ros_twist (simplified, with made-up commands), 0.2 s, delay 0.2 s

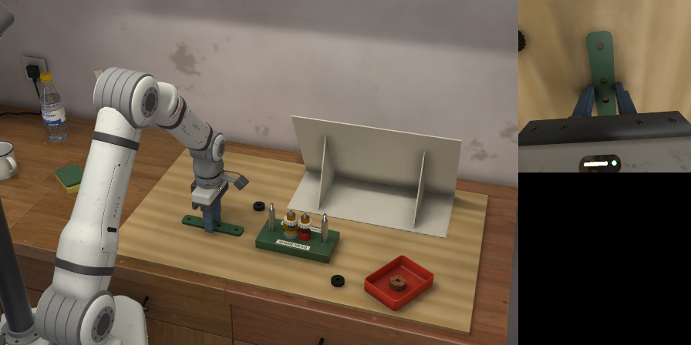R 356 417 24, 0 0 -100, -54 -84 0, 32. Base. Camera 230 -961 1077, 15 82 -55, 98 -19 -2

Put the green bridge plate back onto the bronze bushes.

twist: {linear: {x: 0.001, y: 0.001, z: 0.085}, angular: {x: 0.00, y: 0.00, z: 0.00}}
gripper: {position: 0.026}
cmd_vel: {linear: {x: 0.000, y: 0.000}, angular: {z: 0.00}}
